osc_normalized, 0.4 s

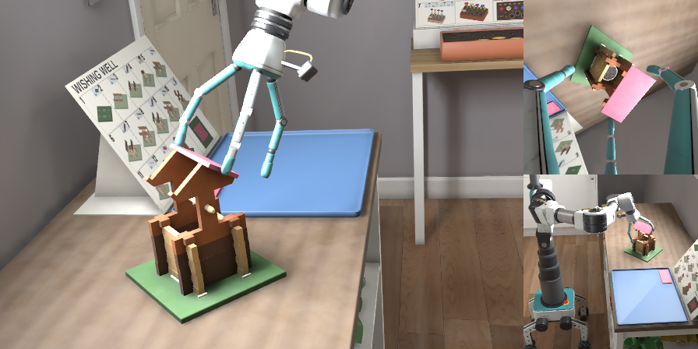R 598 -58 982, 37 34 -87, 62 61 50, 154, tips 0 -84 200, 72 42 199, -72 42 199. Base. Camera 315 948 1383, 20 -90 -38, -98 -18 -10

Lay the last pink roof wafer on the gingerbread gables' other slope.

[0.025, -0.228, 0.208, -0.043, 0.120, -0.162, -0.70, 0.000, 0.011, 0.000, -0.018, -0.013, 0.002, 0.020, -0.015, 0.002, 0.000, 0.000, 0.000]
